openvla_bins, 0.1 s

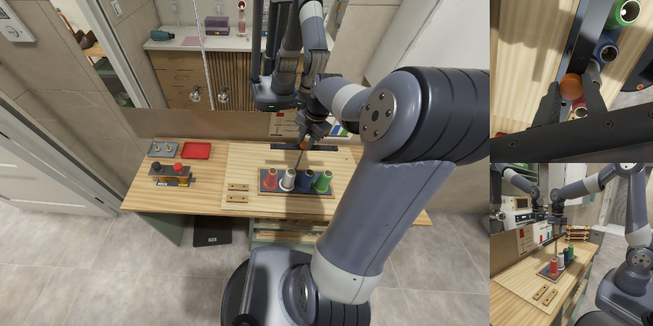R 220 -70 673, 0 60 80, 54 67 -50, 29. Base. Camera 718, 0 -60 -80

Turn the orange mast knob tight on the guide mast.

128 128 128 128 149 156 47 128 128 128
